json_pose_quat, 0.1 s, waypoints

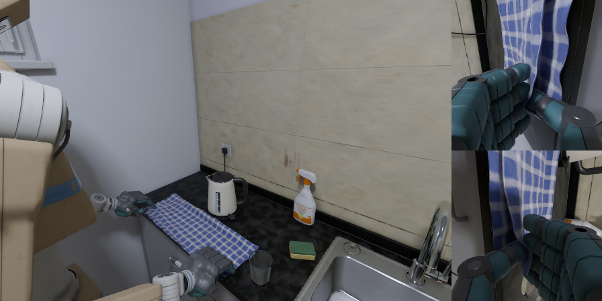R 420 -265 837, 88 -2 -47, 47 -7 88, 0, tips 0 -11 179, 43 5 183, 14 5 183, -14 5 183, -43 5 183. L 516 313 839, 88 -12 -47, -46 6 -88, 0, tips 0 12 180, 43 -5 184, 14 -5 184, -14 -5 184, -43 -5 184. Camera -59 -652 1515, 76 55 -34, 58 -81 -3
{"right": {"position": [0.420, -0.265, 0.837], "rotation": [0.357, 0.630, 0.582, 0.369], "gripper": 0.000, "thumb": [0.000, -0.011, 0.179], "index": [0.043, 0.005, 0.183], "middle": [0.014, 0.005, 0.183], "ring": [-0.014, 0.005, 0.183], "little": [-0.043, 0.005, 0.183]}, "left": {"position": [0.516, 0.313, 0.839], "rotation": [0.339, -0.564, 0.645, -0.390], "gripper": 0.000, "thumb": [0.000, 0.012, 0.180], "index": [0.043, -0.005, 0.184], "middle": [0.014, -0.005, 0.184], "ring": [-0.014, -0.005, 0.184], "little": [-0.043, -0.005, 0.184]}}

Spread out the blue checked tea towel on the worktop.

{"right": {"position": [0.420, -0.264, 0.837], "rotation": [0.353, 0.633, 0.584, 0.366], "gripper": 0.013, "thumb": [0.000, -0.026, 0.180], "index": [0.043, 0.021, 0.183], "middle": [0.014, 0.016, 0.183], "ring": [-0.014, 0.016, 0.183], "little": [-0.043, 0.021, 0.183]}, "left": {"position": [0.516, 0.313, 0.840], "rotation": [0.334, -0.563, 0.649, -0.387], "gripper": 0.013, "thumb": [0.000, 0.026, 0.181], "index": [0.043, -0.020, 0.183], "middle": [0.014, -0.017, 0.184], "ring": [-0.014, -0.017, 0.184], "little": [-0.043, -0.020, 0.183]}}
